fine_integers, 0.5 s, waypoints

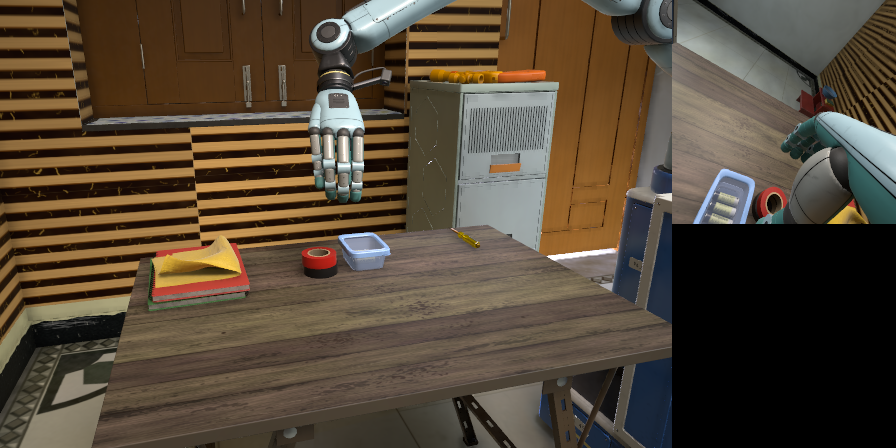R 242 810 710, 1 0 -100, -98 21 -1, 91, tips 18 1 148, 25 110 149, 5 110 150, -15 110 145, -32 109 129. Camera -599 1057 911, 92 -25 -30, -26 -97 -1
24248,80975,70957,-19753,24332,-57,9055,1801,139,14824,2535,10974,14932,470,10976,14970,-1489,11001,14484,-3215,10883,12894

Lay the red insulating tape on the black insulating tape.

done
